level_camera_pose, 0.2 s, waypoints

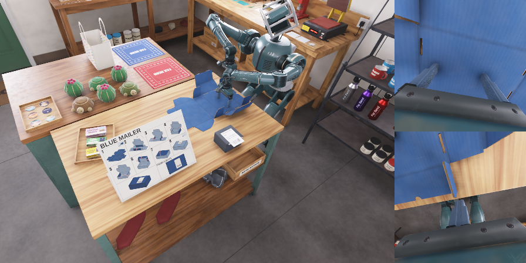R 269 1003 1522, 5 100 -5, -57 7 82, 0. L 220 1039 1294, -1 100 0, -56 0 83, 100. Base. Camera 1054, 3 72 69, 100 -4 0
R567751630505600495443507582000 L555760574499600500444500583100 B500500500

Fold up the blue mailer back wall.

R563748628507600496443507582000 L555763573499600500444500583100
